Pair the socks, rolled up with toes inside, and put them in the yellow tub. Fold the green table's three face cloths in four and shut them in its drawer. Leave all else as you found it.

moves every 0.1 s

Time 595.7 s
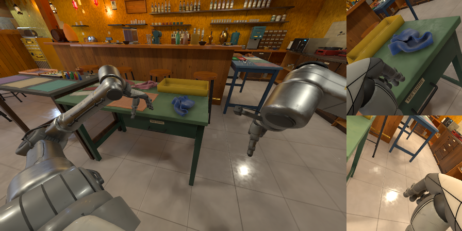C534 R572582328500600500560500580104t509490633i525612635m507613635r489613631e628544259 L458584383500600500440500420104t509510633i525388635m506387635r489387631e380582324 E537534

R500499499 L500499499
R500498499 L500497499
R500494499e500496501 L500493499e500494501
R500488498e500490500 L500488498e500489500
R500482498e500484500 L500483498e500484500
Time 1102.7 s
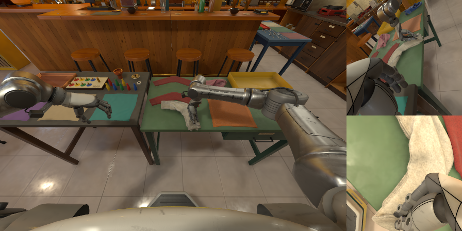C551 R531645360516568428486573566000t517543635i527554636m506553636r489552631e598574324 L414605333500600500413500450069t512492634i525406635m507407635r489406631e345556248 E500550

R499505507491500498500t502521492
R499504505494500499500t502521492
R500502502497500499500t502521492
Rt502521492
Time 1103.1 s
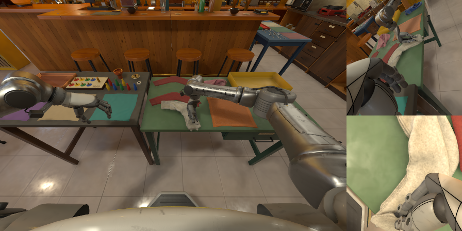C551 R531646362517561423487579560000t517543635i527554636m506553636r489552631e591575327 L414605333500600500413500450069t512492634i525406635m507407635r489406631e345556248 E500550

Rt502521492
Rt502521492
Rt502521492
Rt502521492
R501499498502500501500t502521492
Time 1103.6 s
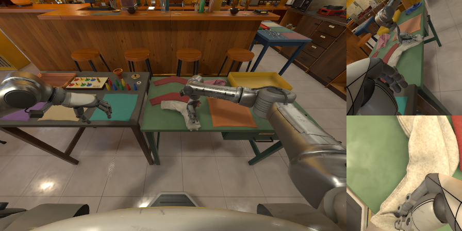C551 R531646362517562423487579561000t517543635i527554636m506553636r489552631e591575327 L414605333500600500413500450069t512492634i525406635m507407635r489406631e345556248 E500550

R501499498504500501500t502520492i495488495
R501499498506500502500t501514495i496493497m500497497r500503500
R501499499508500502500t501507498i498498499m500500499
R501498499510500502500t500499499i499504499m500505499r500508500
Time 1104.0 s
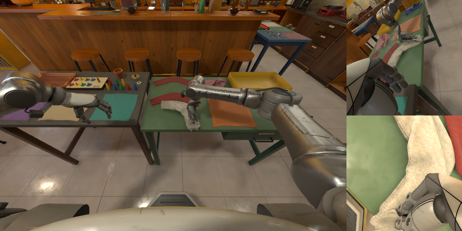C551 R531647362515569430485572568000t517543635i526556636m506555636r489554631e595575325 L414605333500600500413500450069t512492634i525406635m507407635r489406631e345556248 E500550

R501498498511500502500t500501499i499501499m500503499r500504500
R501498498511500503500t500497500i499504499m501506500r500506500
R501499498511500503500t500498500i499502499m501503500r500502500e514499493
R501498499512500503500t499495500i500505499m500504500r500505500
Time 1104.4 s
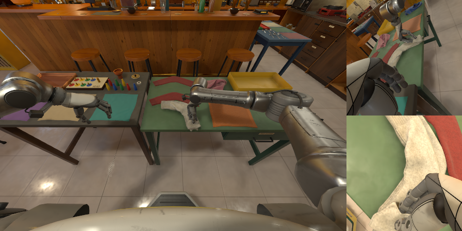C551 R530647362513580442483560578003t517541634i524560635m507561635r489560631e602575322 L414605333500600500413500450069t512492634i525406635m507407635r489406631e345557248 E500550

R501499498512500503500t500498500i500502500m500501500r500502500
R501499498512500503500t499497500i501503501m500503500r500504500
R501499498511500503500t500497500i500502501m500503500
R500499499511500503500i500502500r500503500
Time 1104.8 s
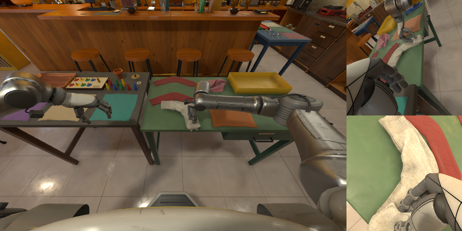C551 R530647363509589456481545587010t516537634i525564635m507564635r489565631e607576319 L414605333500600500413500450069t512492634i525406635m507407635r489406631e345557248 E500550

R500500498511500503500i500502500m500502500
R501500498512500502500t500498500i500502500m500502500r500502500
R501499498512500503500t500498500i500502500m500502500r500502500
R501499499512500503500i500502500m500502500
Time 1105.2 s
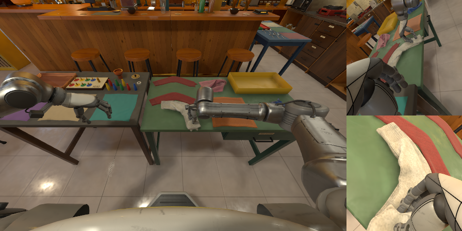C551 R530647363506596472479529594015t516535634i525566635m507566635r489567631e612580314 L414605333500600500413500450069t512492634i525406635m507407635r489406631e345557248 E500550

R501499499511500503500t500498500i500502500m500502500r500502500
R501500498511500502500t500498500i500502500
R501500498512500502500t500498500i500502500m500502500r500502500
R501500498512500503500t500498500i500502500m500502500r500502500
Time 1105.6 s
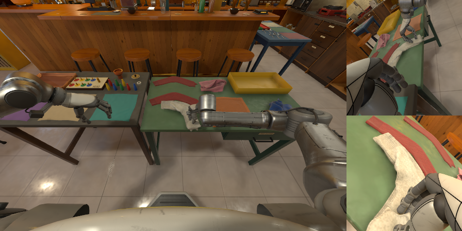C551 R530647364503599488479512597020t516533634i525569635m507569635r489569631e616584310 L414605333500600500413500450069t512492634i525406635m507407635r489406631e345557248 E500550

R501500499512500503500t500498500i500502500m500502500r500502500
R501500499511500503500t500497500i500503500m500503500r500503500e506510489
R501499499511500503500i500502500m500502500r500502500
R501499498512500503500t500497500i500503500m500503500r500503500
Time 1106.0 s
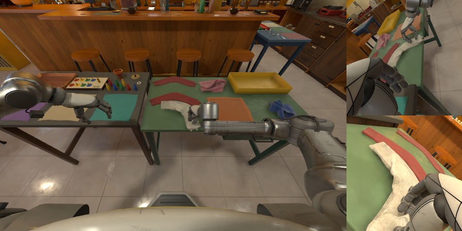C551 R530647364499600504478495598025t515530634i525571635m507572635r489572631e619589305 L414605333500600500413500450069t512492634i525406635m507407635r489406631e345557248 E500550

R500499498511500502500
R500497499509500502500t499497500i500503500m500503500r500503500
R500494500506500502500
R500490500504500501500t499497500i500503500m500503500r500503500
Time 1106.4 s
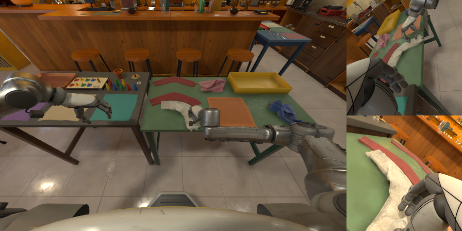C551 R529646365496599516479484596032t515527634i525575635m507575635r489575631e620593301 L414605333500600500413500450069t512492634i525406635m507407635r489406631e345557249 E500550

R500487500503500501500
R500486500503500501500t499497500i500503500m500503500r500503500
R500487499503500501500t500498500r500501500
R501489499t500498500i500502500m500502500r500502500
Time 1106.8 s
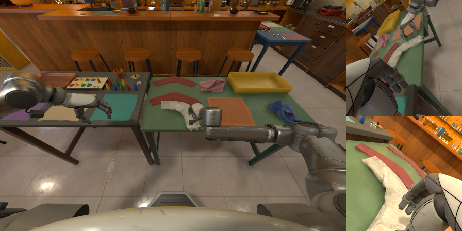C551 R529640365495598520479480596038t514524634i525578635m507578635r488578631e621592300 L414605333500600500413500450069t512492634i525406635m507407635r489406631e345557248 E500550

R501492500501500500500e501494504
R501495500
hold
hold
hold
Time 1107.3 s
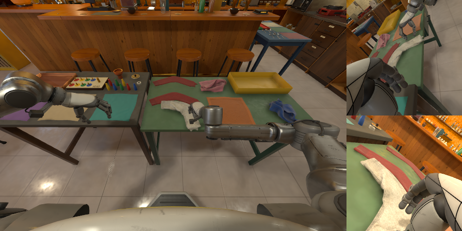C551 R529638365495598520479479596039t514523634i525579635m507579635r488579631e621590301 L414605333500600500413500450069t512492634i525406635m507407635r489406631e345557248 E500550

R501499497501500500500t500499500i500501500m500501500r500501500
R501500495502500500500t500498500
R502500492503501501500t499497500i500503500m500503500r500503500
R502500490503501501500t500498500i500501500m500501500r500501500
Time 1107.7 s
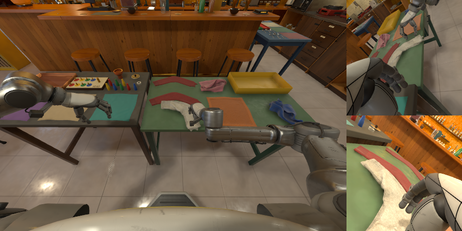C551 R529638363495597523480476595043t514521634i525581635m507581635r488581632e622592300 L414605333500600500413500450069t512492634i525406635m507407635r489406631e345557248 E500550

R503501489504500501500t499496500i500504500m500504500r500504500
R503502488505500501500t500499500i500501500m500501500r500501500
R503504487506501501500t499496500i500504500m500504500r500504500
R502503488506501501500t500499500i500501500m500501500r500501500
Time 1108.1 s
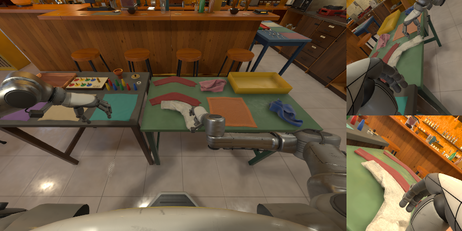C551 R530640359494595530481469593050t513518634i525584635m507584635r488584632e623596295 L414605333500600500413500450069t512492634i525406635m507407635r489406631e345557249 E500550

R502504488505500501500t499496500i500504500m500504500r500504500
R503505489505500501500t500499500i500501500m500501500r500501500
R503505490505501501500t499496500i500504500m500504500r500504500
R502505491506501502500t500499500i500501500m500501500r500501500e502508489
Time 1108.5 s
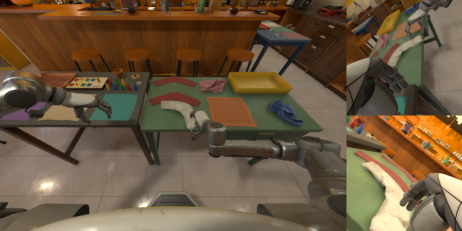C551 R531641355493593537482462591056t513515634i525587635m507587635r488587632e624600290 L414605333500600500413500450069t512492634i525406635m507407635r489406631e345557249 E500550

R502506491508500502500t499496500i500504500m500504500r500504500
R502508491510500502500t500499500i500501500m500501500r500501500
R502511490512500502500t499496500i500504500m500504500r500504500
R502513491513500503500t500499500i500501500m500501500r500501500
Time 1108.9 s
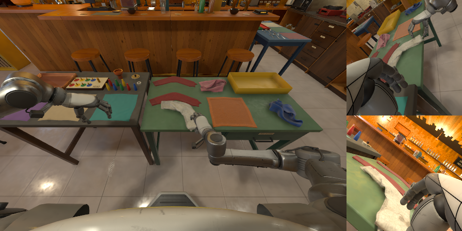C551 R531645352490586551483448584062t512512634i525590635m507590635r488591632e625606283 L414605333500600500413500450069t512492634i525406635m507407635r489406631e345557249 E500550

R502515492514500503500t499496500i500504500m500504500r500504500
R502517493514500503500t500498500i500501500m500501500r500501500
R501518494513500503500t499495499i500504500m500504500r500504500e496515484
R501518496512500503500t499495499i500505500m499505500r500505500e495512489
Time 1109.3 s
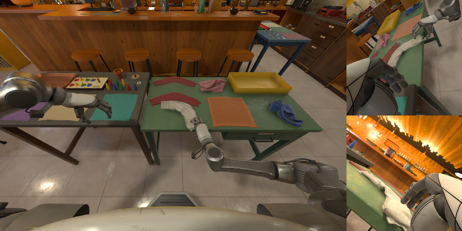C550 R532651351487574566486433573069t512508634i525593635m507593635r488594632e624613274 L414605333500600500413500450069t512492634i525406635m507407635r489406631e345557249 E500550

R501518497511500502500
R501518498509500502500m500502500
R501516497509500502500
R501513495510500502500
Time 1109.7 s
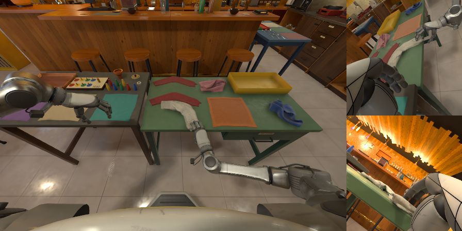C550 R532658350485563576488423562075t511505633i525597635m507597635r488597632e621618270 L414605333500600500413500450069t512492634i525406635m507407635r489406631e345557249 E500550

R501509494511501502500
R501506493512501502500t500501500i500499500m500499500r500499500
R501505493513502502500
R501505493514502502500i500498500
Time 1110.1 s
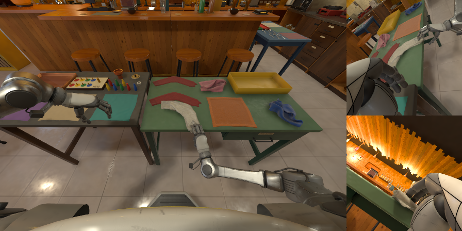C550 R532660348486548586492412547075t511506633i525597635m507597635r488597632e617623268 L414605333500600500413500450069t512492634i525406635m507407635r489406631e345557249 E500550

R500505494514502502500i500498500m500498500
R501504495513502502500i500498500r500499500
R501504496513502503500e485510504
R500503497513502503500t500501500i500497500
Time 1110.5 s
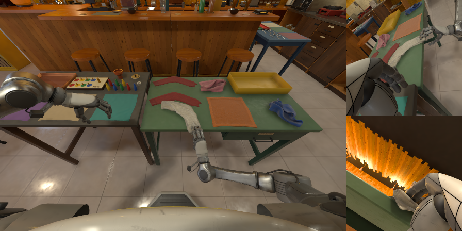C550 R532661347487530595496405529074t511506633i525596635m507596635r488596632e611627268 L414605333500600500413500450069t512492634i525406635m507407635r489406631e345557249 E500550

R500503498513502502500m500498500r500499500
R500502499513502502500t500502500
R501502500514501502500m500497500r500498500
R501502501514501501500i500498501m500498500
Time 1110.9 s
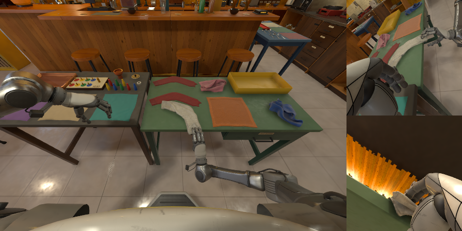C550 R532662347488510599499400510070t512508633i525594635m507595636r488595632e604631269 L414605333500600500413500450069t512492634i525406635m507407635r489406631e345557249 E500550

R500502502513502501500m500498500
R499501503513502502500t500502501i500498500m500498500r500499500
R500501504513501502500t500505501m500499500r500495500
R500501505513501501500t500502501i500501500m500499500r500499500
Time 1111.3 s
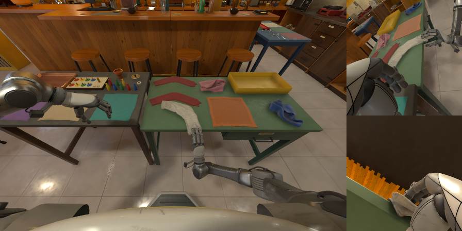C550 R532662348489491599501400491066t512511634i525592635m507593636r488592632e595635272 L414605333500600500413500450069t512492634i525406635m507407635r489406631e345557249 E500550

R500501505512501501500t500499500i499500500r500499500
R500500505510501501500t500503500i500497500m500498500r500497500
R500500504507501501500t500510499i500493499m500496499r500495500
R500500502505501501500t501516498i500491499m500495499
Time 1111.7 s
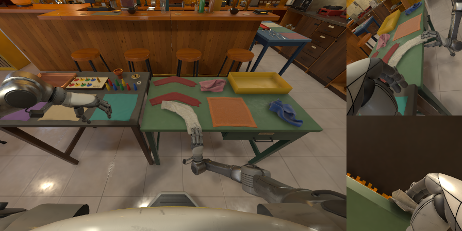C550 R531661350491477597502403477057t513517634i525589635m507591635r488590632e586636276 L414605333500600500413500450069t512492634i525406635m507407635r489406631e345557249 E500550

Rt499496500i500502500m500501500r500503500
hold
R501500500500500500500i500504500
Ri500502500
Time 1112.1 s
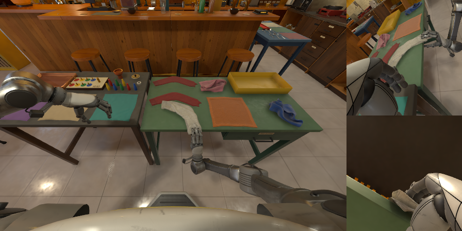C551 R531661350491475597502403476066t512511634i525593635m507593635r488593632e584637276 L414605333500600500413500450069t512492634i525406635m507407635r489406631e345557249 E500550

Ri500500501
Ri500499500r500499500
Rm500499500
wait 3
Rt500501500i500498500m500498500r500499500
R501498500499500500500t500503500i500497500m500499500r500495500
R501497499t500500499i500498500m500499500r500499500
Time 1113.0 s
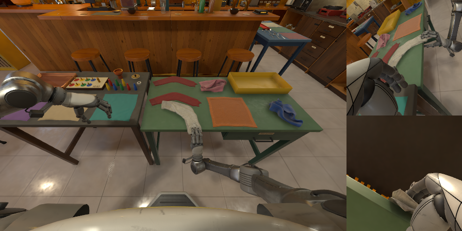C550 R531661350491476597502403476063t512512634i525590635m507592635r488590632e584637276 L414605333500600500413500450069t512492634i525406635m507407635r489406631e345557249 E500550

R501497499499500500500t500502500i500496500m500496500r500497500
R501497498498500500500t501504500i500495500m500495500r500496500
R501496498498500500500i500495500m500495500r500495500
R501495497498500500500t501504500i500495500m500495500r500495500
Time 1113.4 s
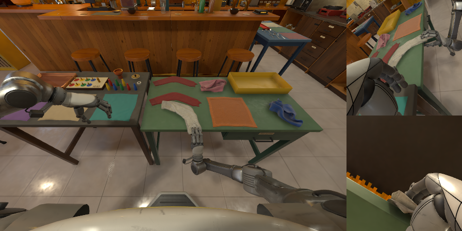C550 R531660350491479597502402479055t513515634i525586635m507587635r488587632e587636276 L414605333500600500413500450069t512492634i525406635m507407635r489406631e345557249 E500550

R501496497498500500500t501504500i500495500m500495500r500495500
R501496497498500500500t501504500i500495500m500495500r500495500
R501496497498500500500t501504500i500495500m500495500r500495500
R501496497496500500500t501504500i500496500m500495500r500496500
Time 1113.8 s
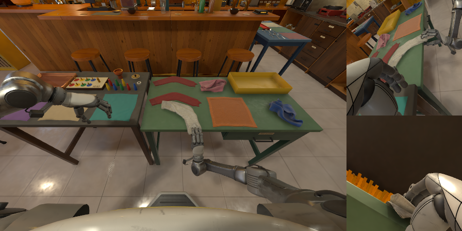C550 R531659349491482598502402482044t514520634i525580635m507581636r488581632e590635275 L414605333500600500413500450069t512492634i525406635m507407635r489406631e345557249 E500550

R501496497494500500500t501504500i500496500m500495500r500496500
R501495496492500499500t501504500
R501495495490500499500m500498500r500496500
R501496495489500499500t500508499i499495499m500497499r500494500
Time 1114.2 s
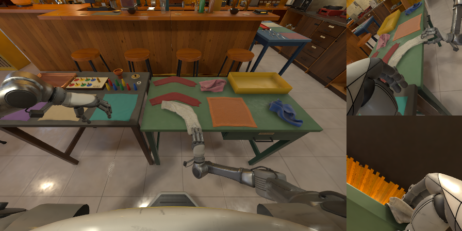C550 R531657348492496600501400496037t514524634i525577635m507577636r488577632e597634272 L414605333500600500413500450069t512492634i525406635m507407635r489406631e345557249 E500550

R501496495489500499500t500502500i500497500m500496500r500497500
R502495496489500499500i500499500m500499500r500498499
R501495497491500500500t500503500i500498500m500498500r500496499
R501496498495499500500t500500501i500499500m500498500r500498500
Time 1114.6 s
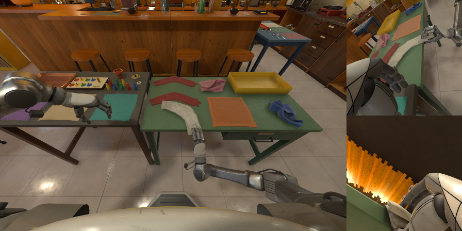C550 R531657347492510599499401510030t515528634i525574635m507575636r488572631e604631269 L414605333500600500413500450069t512492634i525406635m507407635r489406631e345557249 E500550

R501497498498499500500t501503500i500496500m500494500r500496500
R501497498t501504500i500496500r500496500
R501497498t501506500i500495500m500494500r500495500
R501496498i500495500m500494499r500496500
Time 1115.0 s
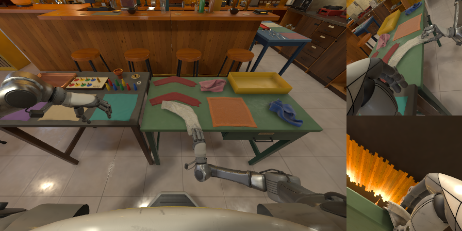C550 R532656346491511599499401511020t516532634i525570635m507569636r488568631e605631269 L414605333500600500413500450069t512492634i525406635m507407635r489406631e345557249 E500550

R501496499500500500500t501504500i500495500m500494499r500495500
R500496499t501505500i500495500m500494500r500495500
R500496499t501505500i500495500m500495500r500495500
R501497499499500500500t501505500i500495500m500495500
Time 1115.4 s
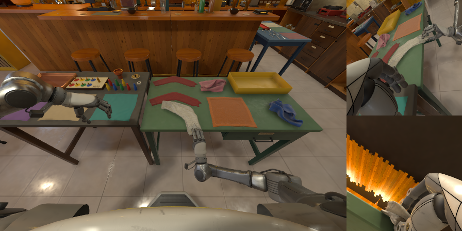C550 R531654346491512599499401512009t516538635i525564636m507563636r488562631e606630268 L414605333500600500413500450069t512492634i525406635m507407635r489406631e345557249 E500550

R501498499t501505500i500495500m500495499r500496500
R501498499t501505500i500494500m500494499r500495500
R501498499t501506500i500494500m500493499r500495500
Rt501507499i500492499m500493499r500494500
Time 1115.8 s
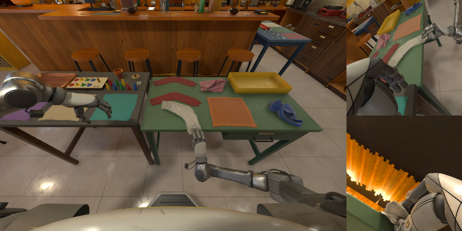C550 R531653346491512599499401512005t517539636i526560637m507560637r488557632e607630268 L414605333500600500413500450069t512492634i525406635m507407635r489406631e345557249 E500550

Rt501503499i499491498m499497498r500494499
Rt501508498i499494498m499495498
Rt502515496i498492497m499493497
Rt503522493i497489496m500492497
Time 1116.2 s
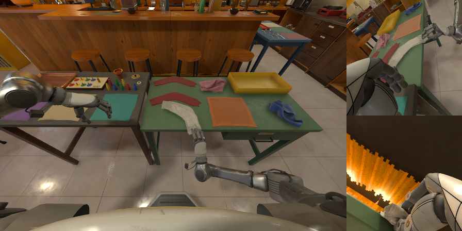C550 R531653346491512599499401512003t517539636i526558637m507560637r488555632e607630268 L414605334500600500413500450069t512492634i525406635m507407635r489406631e345557249 E500550

Rt503524492i496487495m499491496
Rt503523492r501496498
Rt503523492
Rt503523492
Rt503523492
Rt503523492
Rt503523492
Rt503523492
Rt503523492
Rt503523492
R501500500t503523492
R501498500497500500500t503523492
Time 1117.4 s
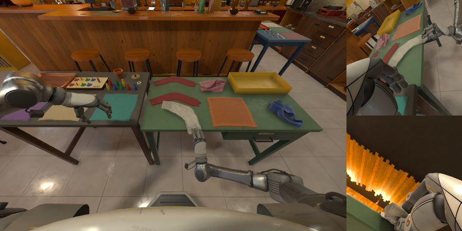C550 R531653346491512599499401512003t517540636i525558637m506560637r489554632e607630269 L414605334500600500413500450069t512492634i525406635m507407635r489406631e345557249 E500550

R501496500494500500500t503523492
R501493500491500500500t503523492r500497499
R501491501488500499500t503523492
R502489501485500499500t503523492m500491496e517488499
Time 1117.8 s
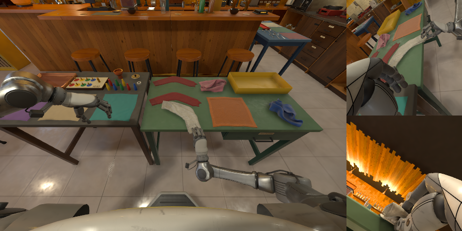C550 R532651347492527596497404527002t517540636i525558637m506559637r489553631e611628267 L414605333500600500413500450069t512492634i525406635m507407635r489406631e345557249 E500550

R501488501484499499500t503523492e517487499
R501488502483499499500t503523492m500491496r500498499e515488498
R501489502483499498500t503523492e513490498
R501489502483499498500t503523492
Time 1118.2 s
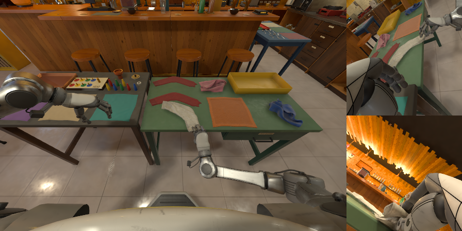C550 R532648347491550586495413550002t517540636i525558637m506559637r489552631e617623266 L414605333500600500413500450069t512492634i525406635m507407635r489406631e345557249 E500550

R501490503483499498500t503523492
R500490504483499498500t503523492
R500491504483499498500t503523492
R500491504483499498500t503523492e505490513
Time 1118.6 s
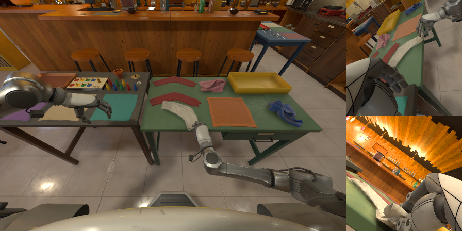C550 R531645349492570571491429570002t517540636i525558637m506558637r489551631e621620267 L414605333500600500413500450069t512492634i525406635m507407635r489406631e345557249 E500550

R500492505483499498500t503524492i498487495e504488517
R500492506483499498500t503524492e503488520
R500493506483499498500t503524491e501488521
R500494507483499498500t503524491i497487495m500491496e500486524
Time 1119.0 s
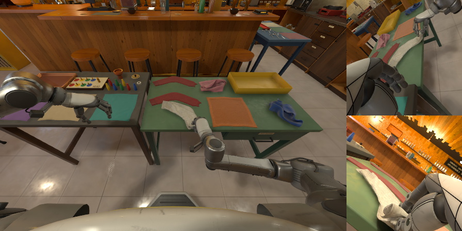C551 R531643351493585551488448585002t517540636i526557636m506558637r489551631e622615275 L414605333500600500413500450069t512492634i525406635m507407635r489406631e345557249 E500550

R500494507483499498500t503524491e499484526
R500495507483499498500t503524491i497487495e498483526
R499495507483499497500t503524491m499491496e497481528
R499495508483499497500t503524491
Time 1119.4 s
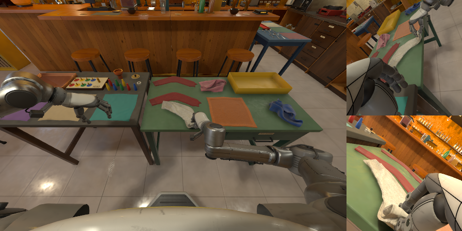C551 R531642353496596529485471594002t517539636i526556636m507558637r489551631e622608285 L414605333500600500413500450069t512492634i525406635m507407635r489406631e345557249 E500550

R499496508482499497500t503524491
R499497508482499497500t503525491
R499497509483499497500t503525491
R499497509483499497500t503525491
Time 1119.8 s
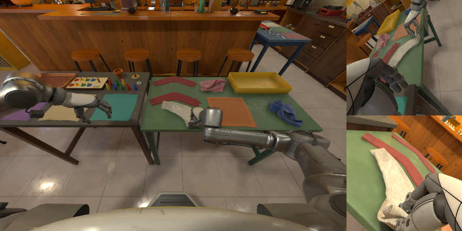C551 R530642356499600505483495598002t516539636i526556636m507558637r489551630e619600296 L414605333500600500413500450069t512492634i525406635m507407635r489406631e345557249 E500550

R499498509483499497500t503525491
R499499508482500497500t503525491e489480525
R499499509482500497500t503525491e488480524
R499500509483500497500t503525491e486483523
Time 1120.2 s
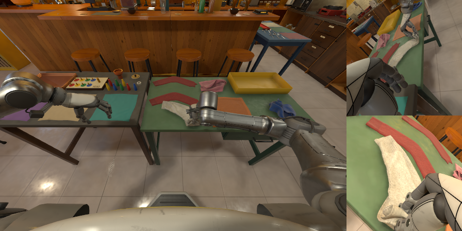C551 R530641359504598479483521596002t516539636i526556636m507558637r489551630e615592306 L414605333500600500413500450069t512492634i525406635m507407635r489406631e345557248 E500550

R499501509483500497500t503525491
R499502509483500497500t503525491
R499502509483500498500t503525491
R499503508483500497500t503525491
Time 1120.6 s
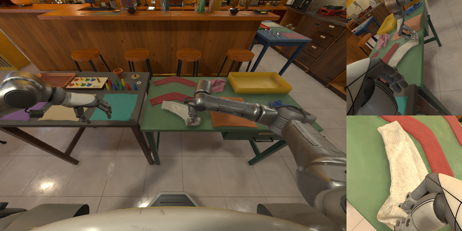C551 R529642362508589456484545588002t516539636i526556636m507558637r489551630e608587314 L414605333500600500413500450069t512492634i525406635m507407635r489406631e345557248 E500550

R500503508483500497500t503525491
R499503508483500497500t503525491
R499504507483500497500t503525491
R499505507484500497500t503525491
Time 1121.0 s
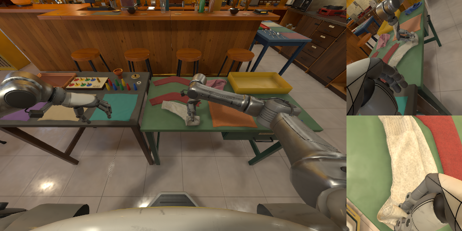C551 R529643364511575435487566574002t516539636i526556636m507558637r489551630e598584321 L414605333500600500413500450069t512492634i525406635m507407635r489406631e345557248 E500550

R500506507484500497500t503525491
R500505506486500497500t503525491
R500504504489500498500t503525491
R500504502492500498500t503525491
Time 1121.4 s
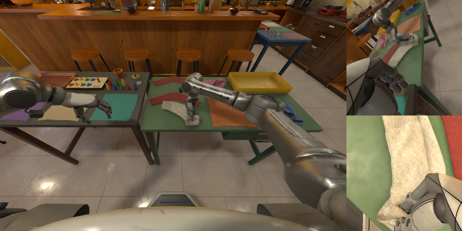C551 R528645366513561422489580560001t516539636i526556636m507558637r489551630e587583325 L414605333500600500413500450069t512492634i525406635m507407635r489406631e345556248 E500550

R501502502494500499500t503525491
Rt503525491
R501500499t503525491
Rt503525491
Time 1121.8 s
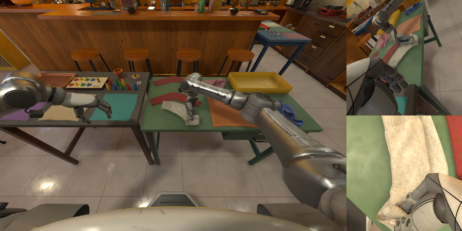C551 R528646366514557419490582556001t516539636i526556636m507558637r489551630e583583327 L414605333500600500413500450069t512492634i525406635m507407635r489406631e345556248 E500550

Rt503525491
Rt503525491
Rt503525491
Rt503525491
Rt503525491
Rt503525491
Rt503525491
Rt503522493i497489496m499493497
R501499499501500500500t503523492m499492496
R501498499503500500500t503524492
R501498499505500501500t502520494i498492497m500494497r500502500
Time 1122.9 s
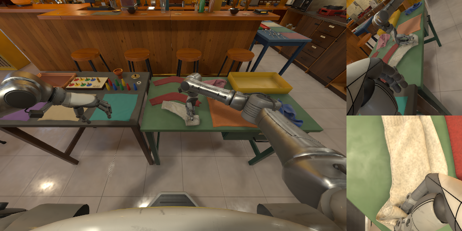C551 R529646366514559420490581558002t516539636i526556636m506557636r489551630e584583326 L414605333500600500413500450069t512492634i525406635m507407635r489406631e345556248 E500550

R501497498506500501500t502513496i498496498m500497498r500504501
R501497497508500501500t501504498i499504500m500502499r500509501
R502497498509500502500t501506498i499499499m500498499r500504501
R501497497510500502500t501503499i500501499m500501499r500505500
